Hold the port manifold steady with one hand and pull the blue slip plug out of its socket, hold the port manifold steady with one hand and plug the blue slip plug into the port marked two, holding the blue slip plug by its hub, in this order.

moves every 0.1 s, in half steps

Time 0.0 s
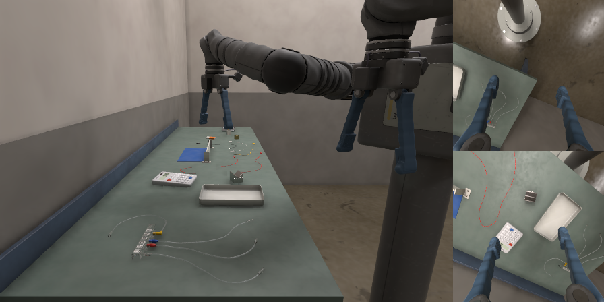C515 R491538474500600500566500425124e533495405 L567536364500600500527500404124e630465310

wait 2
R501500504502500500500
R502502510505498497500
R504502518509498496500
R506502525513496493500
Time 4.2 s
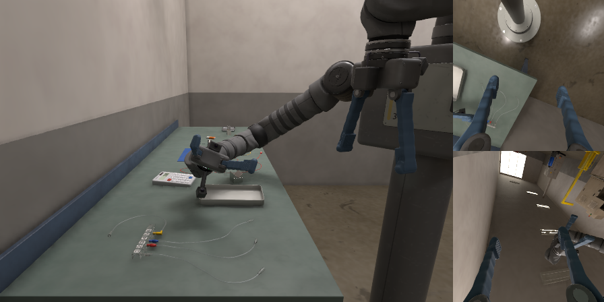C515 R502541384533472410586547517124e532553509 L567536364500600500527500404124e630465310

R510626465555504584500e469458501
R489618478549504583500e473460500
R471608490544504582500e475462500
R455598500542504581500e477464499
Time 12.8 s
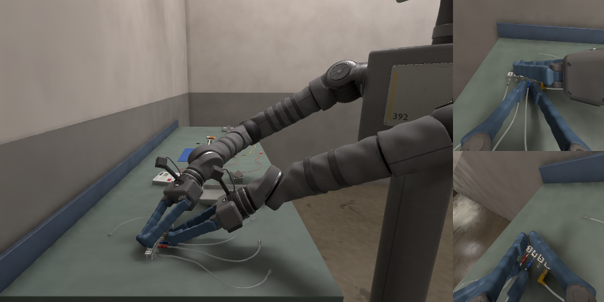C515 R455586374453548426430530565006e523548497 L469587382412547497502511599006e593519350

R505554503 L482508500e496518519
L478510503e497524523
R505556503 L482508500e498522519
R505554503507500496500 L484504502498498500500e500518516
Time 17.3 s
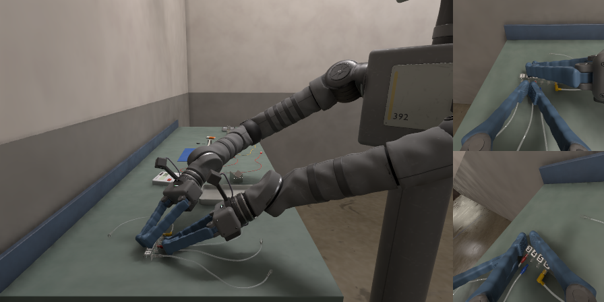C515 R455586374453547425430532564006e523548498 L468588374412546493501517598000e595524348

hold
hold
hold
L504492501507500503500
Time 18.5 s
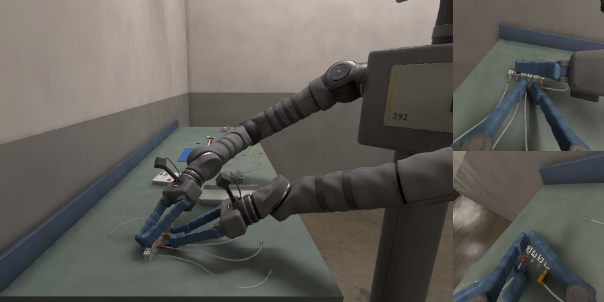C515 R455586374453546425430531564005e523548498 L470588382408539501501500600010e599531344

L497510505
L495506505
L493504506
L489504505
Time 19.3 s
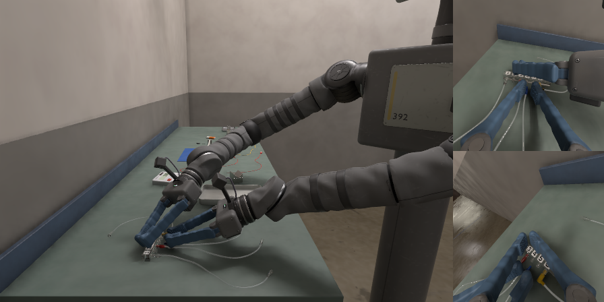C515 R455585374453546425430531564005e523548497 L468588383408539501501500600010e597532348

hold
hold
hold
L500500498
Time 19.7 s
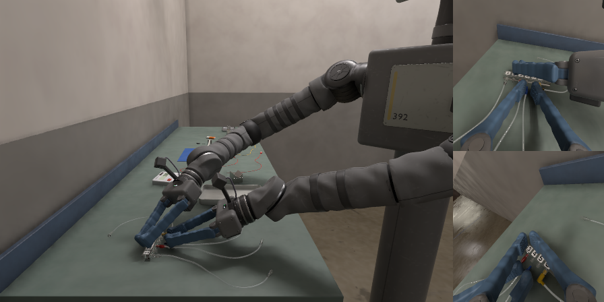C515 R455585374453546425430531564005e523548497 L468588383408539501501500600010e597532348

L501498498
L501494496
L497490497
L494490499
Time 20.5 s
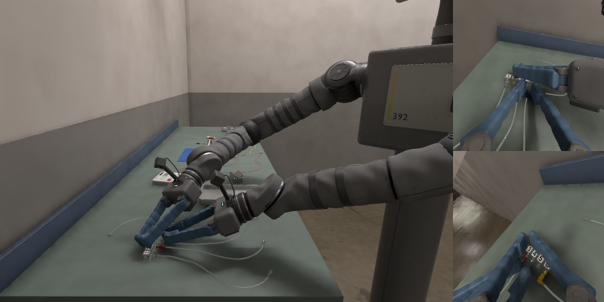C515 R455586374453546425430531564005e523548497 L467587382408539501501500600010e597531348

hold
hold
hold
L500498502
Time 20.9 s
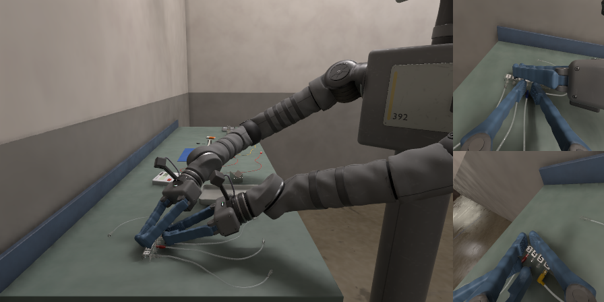C515 R455586374453546425430531564005e523548497 L467587382408539501501500600010e597531348

L502498501
hold
hold
hold
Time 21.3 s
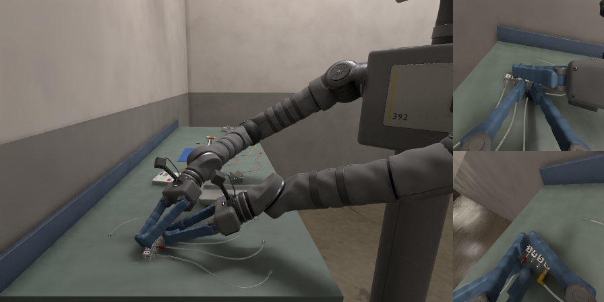C515 R455586374453546425430531564005e523548497 L467586383408539501501500600010e597530348

L500504502
L499510502
L499512504
L499512502
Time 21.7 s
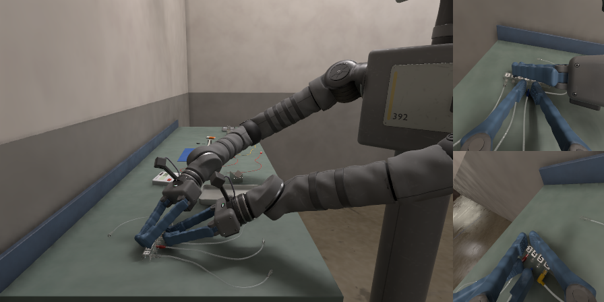C515 R455586374453546425430531564005e523548497 L467588383408539501501500600010e597531348

L500512502
L500514502
hold
hold
L502510500500500500495
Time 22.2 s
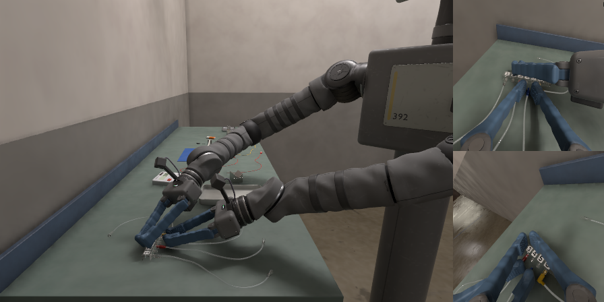C515 R455586374453546425430531564005e523548497 L467589383408539501501500600010e597532349

L502510500500500500495
L502510500500500500495
L501510498500500498494
hold
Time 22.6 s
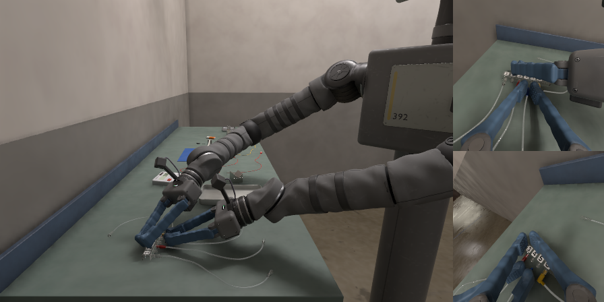C515 R455586374453546425430531564005e523548497 L467589383408538501502500600004e597533349

R500506502
hold
hold
hold
hold
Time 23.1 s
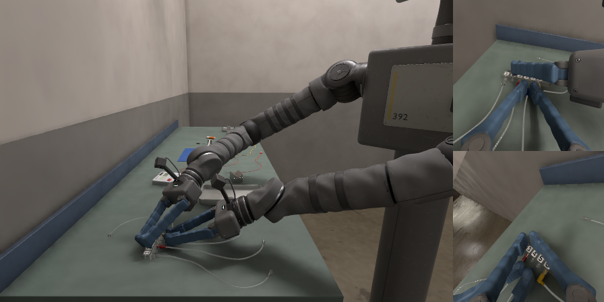C515 R455586374453546425430531564005e523548497 L467589383408538501502500600004e597533349

hold
hold
hold
R498502500 L501502498
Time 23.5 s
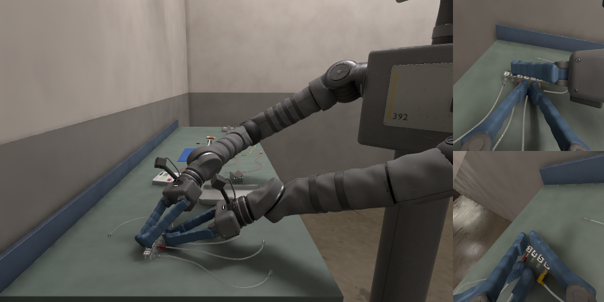C515 R455586374453546425430532564005e523548497 L467589383408538501502500600004e597533349

R496498501 L502492500
R492488500 L501484498
R488472501 L500478492
R477454499 L494478475
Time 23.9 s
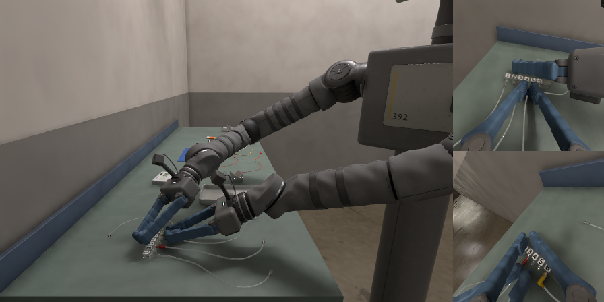C515 R453583374453547425430531564005e522547497 L467586383408539501501500600004e597531348

R471444501 L485480456
R469446501 L472486451
R478458501 L463494457
R488476501 L465500473
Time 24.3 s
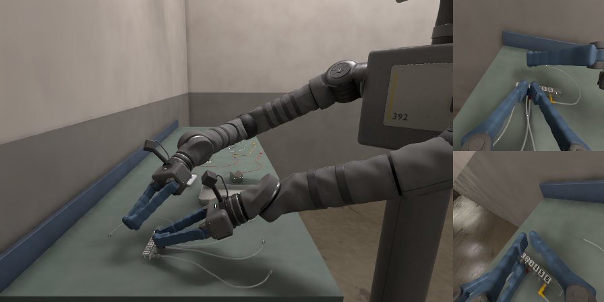C515 R449574374453547425430531564005e519542497 L462584375408539502502500600004e596528348

R496488499 L472502486
hold
hold
hold
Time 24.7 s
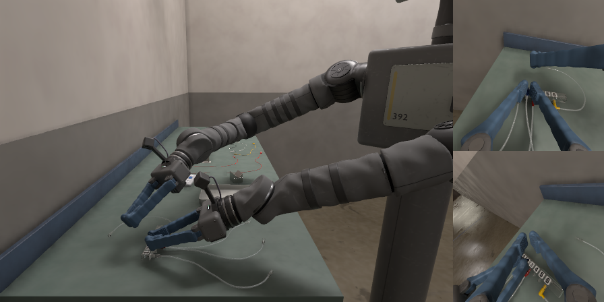C515 R448573374453547425430531564005e519541497 L459584374408539501502500600004e594528352

hold
L498500509
L496500519500502500500
L497502523
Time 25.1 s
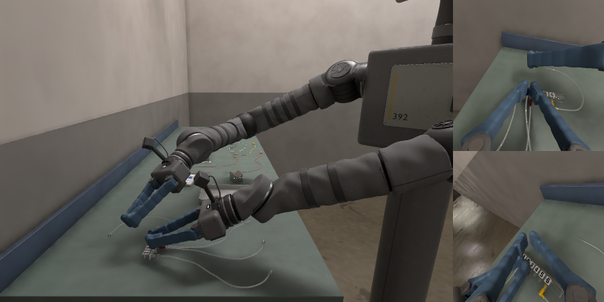C515 R448573374453547425430531564005e519541497 L459584375408539502502500600004e594528353

L498502519
L499502513
L499502506500500500510
L500502502500500500504
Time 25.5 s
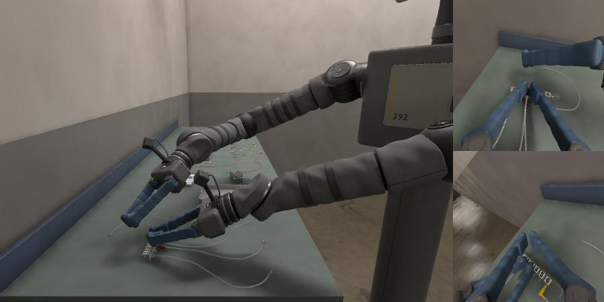C515 R448573374453547425430531564005e519541497 L459585378408539502502500600004e593528355

L502502500
L506502499
L512502499
hold
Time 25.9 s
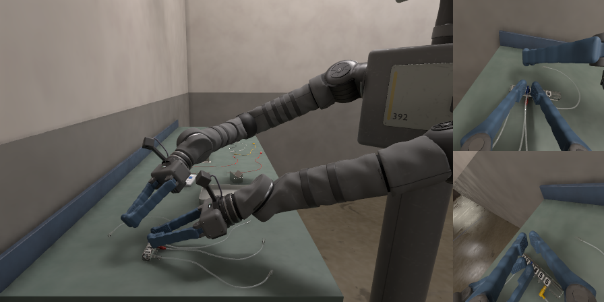C515 R448573374453547425430531564005e519541497 L460585378408539502502500600010e594528353

hold
R498500500
hold
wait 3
L500498500500498500500
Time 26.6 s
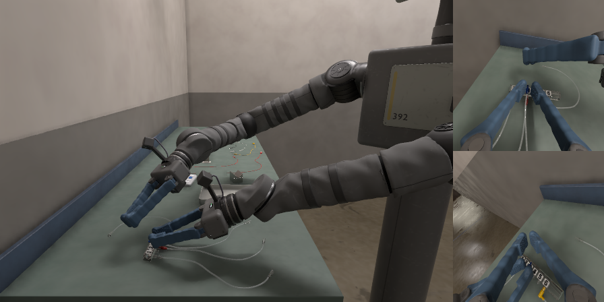C515 R448573374453547425430531564005e519541497 L460585378408539502502500600010e594529352

L502496500
L506498499500498502500
L508500498501500504500
L508504500502500508500
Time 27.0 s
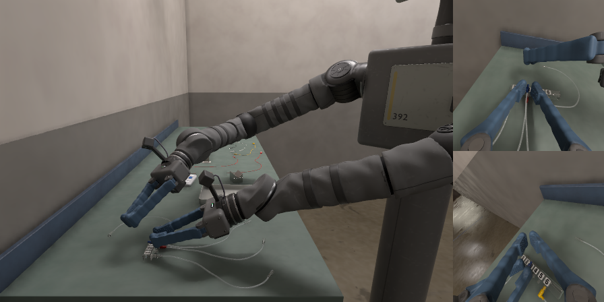C515 R448573374453547425430531564005e519541497 L461585377408538501501500600010e595529351

L506504501500500508500
L504504499500500508500
L500504498
hold
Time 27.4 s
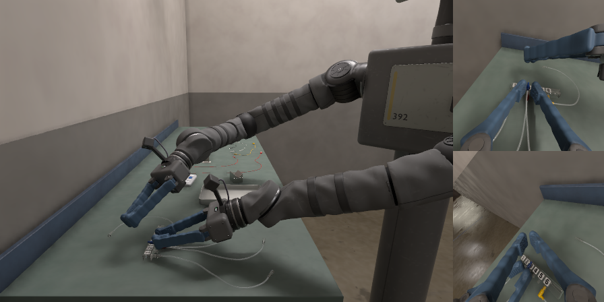C515 R448573374453547425430531564005e519541497 L462585377406534501501500600010e597533350

hold
L500500502
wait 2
L498500499500500498500
L494500499499500496500
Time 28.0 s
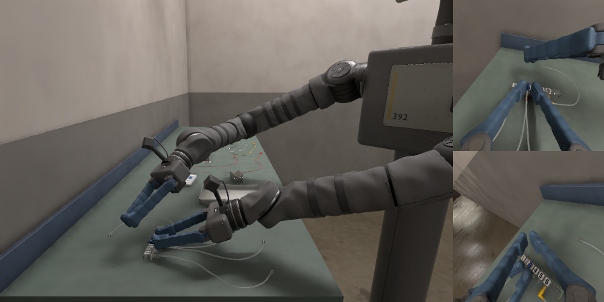C515 R448573374453547425430531564005e519541497 L462585377406534501502500600010e597534351

L490500500
L492500500
hold
hold
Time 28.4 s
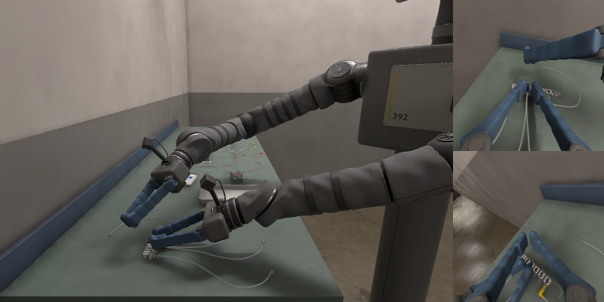C515 R448573374453547425430531564005e519541497 L461586377406535501502500600010e596532352

L498500500
hold
hold
hold
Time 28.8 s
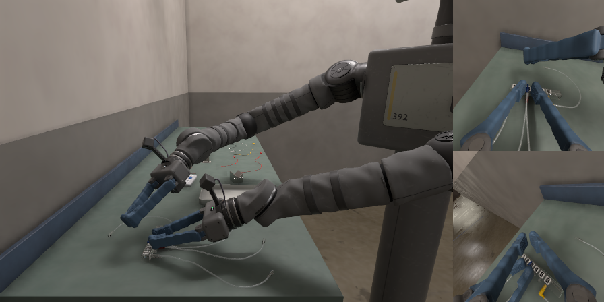C515 R448573374453547425430531564005e519541497 L460585377407535501502500600010e596532353

hold
L498500499500500500490
hold
hold
hold
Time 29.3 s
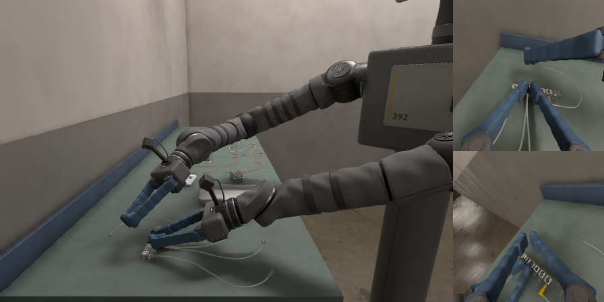C515 R448573374453547425430531564005e519541497 L460585377407535501502500600003e595532353

hold
hold
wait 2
R502504500507502496500 L504498499
R504510499511502495500 L512496497
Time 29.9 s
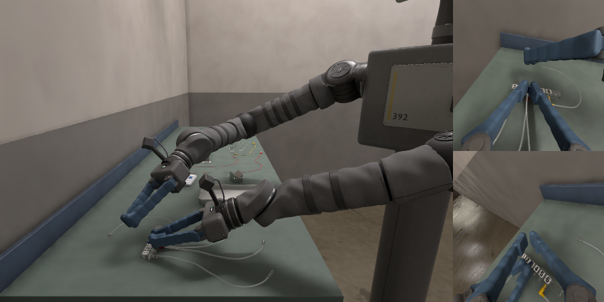C515 R448574374453548426430531564005e519541496 L460585377407535501502500600002e595532353

R514522499511502495500 L522496491501500496500
R522536499 L532498486500502492500
R527546500e509516504 L533504484501502485500
R525550500 L531510484500500482500
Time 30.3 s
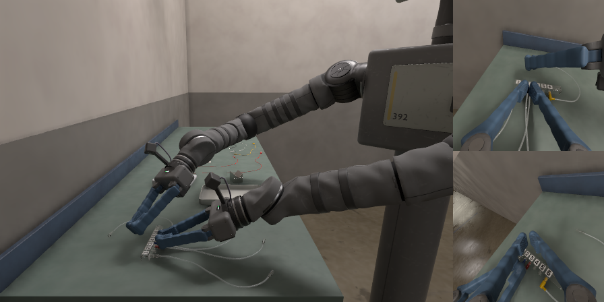C515 R451579374453552429431529566005e519542496 L465585375408539502502500600002e597529345

R517544502 L520512489500500482500
R513536501 L510514491501500485500
R504522501 L499512496500500492500
R504518501 L496510499
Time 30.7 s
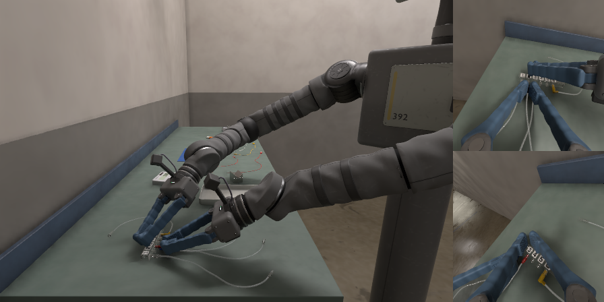C515 R454585374453552429431529566005e521545496 L467587374412547502502500600002e596523344

R502522501 L494506501500500498500
R503534503 L496504501
R504546507
R506554507
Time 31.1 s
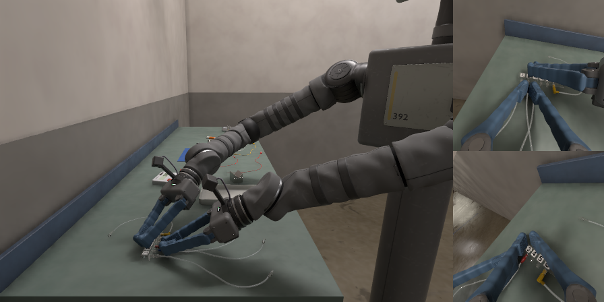C515 R454586374453550427431530566006e522546496 L467588374412548502502500600002e595523346

R506556507
R506556507
hold
R506556507
hold
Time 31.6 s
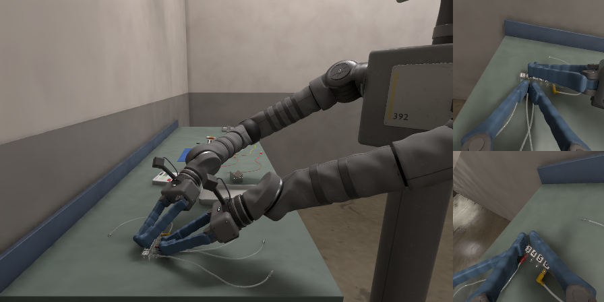C515 R454586374453548426431531565006e522547497 L467588374412547502502500600002e595523346

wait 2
L496504499
L494504499
hold
L496504499
